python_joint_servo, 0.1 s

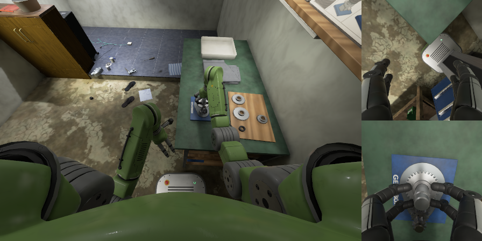R joints -5 15 37 58 134 129 -135, 614 -151 59, 14 2 -99, 5 -100 -1, 34, tips 18 -26 131, 18 24 131, -18 21 131, -18 -22 131. L joints -20 -61 87 94 109 165 166, 307 99 116, -1 -7 -100, -78 -62 5, 126, tips 18 74 147, 18 -74 147, -18 -74 147, -18 74 147. Torso joints 661. Base. Camera 99 1 710, 49 0 -87, 1 -100 0
right.servo_j([-0.082, 0.270, 0.653, 1.018, 2.339, 2.255, -2.348])
right.gripper.move(0.034)
right.move_thumb(0.018, -0.026, 0.131)
right.move_index(0.018, 0.024, 0.131)
right.move_middle(-0.018, 0.021, 0.131)
right.move_ring(-0.018, -0.022, 0.131)
left.servo_j([-0.350, -1.068, 1.511, 1.640, 1.900, 2.880, 2.890])
left.gripper.move(0.126)
left.move_thumb(0.018, 0.074, 0.147)
left.move_index(0.018, -0.074, 0.147)
left.move_middle(-0.018, -0.074, 0.147)
left.move_ring(-0.018, 0.074, 0.147)
torso.move(0.661)
base.move(0.000, 0.000, 0.000)

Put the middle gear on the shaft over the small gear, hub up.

right.servo_j([-0.080, 0.271, 0.748, 0.992, 2.254, 2.382, -2.434])
right.gripper.move(0.045)
right.move_thumb(0.018, -0.032, 0.131)
right.move_index(0.018, 0.031, 0.131)
right.move_middle(-0.018, 0.031, 0.131)
right.move_ring(-0.018, -0.031, 0.131)
